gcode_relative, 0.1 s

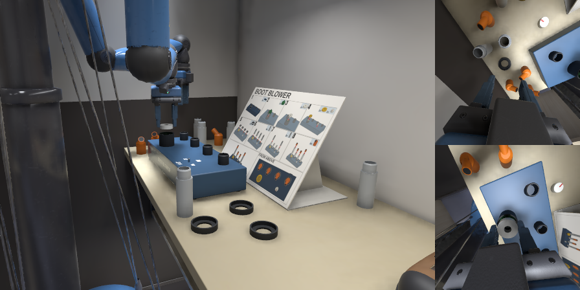R 299 -3 148, 5 9 -99, 83 -56 -1, 44. L 501 130 196, 0 0 -100, -91 -41 0, 54. Base. Camera -394 -816 330, 74 63 -24, 65 -76 1

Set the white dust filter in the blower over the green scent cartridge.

T1 G91 G1 X-0.3 Y-0.2 Z-3.3 A0.0 B0.0 C0.0 S40.0
